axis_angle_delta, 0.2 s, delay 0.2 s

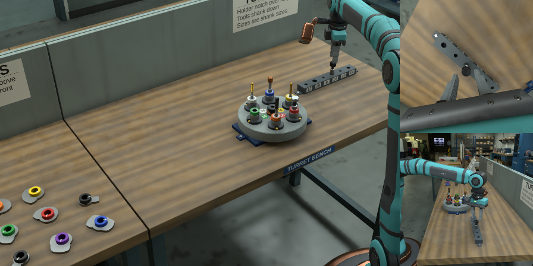R 731 -263 106, 1 0 -100, -87 50 -1, 37. Base. Camera -675 1038 1102, 72 -37 -59, -47 -88 -3

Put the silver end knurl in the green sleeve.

position: 0.1 0.0 -2.1
base: 0.0 0.0 0.0
